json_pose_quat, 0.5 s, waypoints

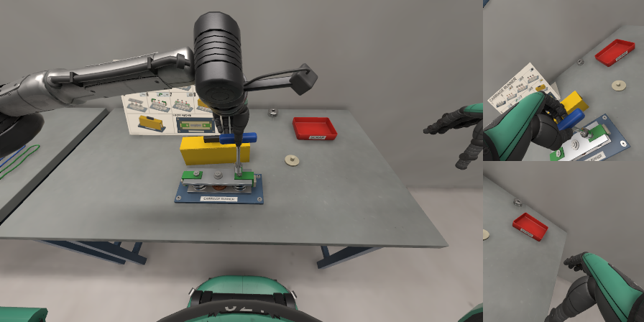R 428 -479 1021, 1 0 -100, 99 -14 1, 96, tips 15 -12 123, 21 106 124, 4 106 125, -13 107 122, -28 104 102. L 432 17 1035, 1 0 -100, -100 -2 -1, 14, tips 16 -31 124, 21 -60 126, 4 -60 125, -13 -58 122, -27 -57 109. Base. Camera 138 2 1290, 65 2 -76, 2 -100 0
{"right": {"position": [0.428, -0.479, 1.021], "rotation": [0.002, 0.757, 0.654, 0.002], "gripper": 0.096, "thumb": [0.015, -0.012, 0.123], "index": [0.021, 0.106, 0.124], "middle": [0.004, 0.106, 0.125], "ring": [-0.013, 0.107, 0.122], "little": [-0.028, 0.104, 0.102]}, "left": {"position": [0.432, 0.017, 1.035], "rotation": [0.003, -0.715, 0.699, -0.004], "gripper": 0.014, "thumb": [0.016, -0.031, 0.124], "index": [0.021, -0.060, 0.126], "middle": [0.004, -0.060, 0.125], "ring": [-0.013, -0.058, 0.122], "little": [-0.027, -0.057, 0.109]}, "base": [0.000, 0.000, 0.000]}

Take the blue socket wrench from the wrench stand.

{"right": {"position": [0.428, -0.479, 1.020], "rotation": [0.001, 0.754, 0.657, -0.002]}, "left": {"position": [0.430, 0.017, 1.033], "rotation": [-0.002, -0.676, 0.737, -0.009], "gripper": 0.001, "thumb": [0.015, -0.059, 0.113], "index": [0.020, -0.043, 0.119], "middle": [0.005, -0.054, 0.122], "ring": [-0.012, -0.054, 0.120]}, "base": [0.000, 0.000, 0.001]}
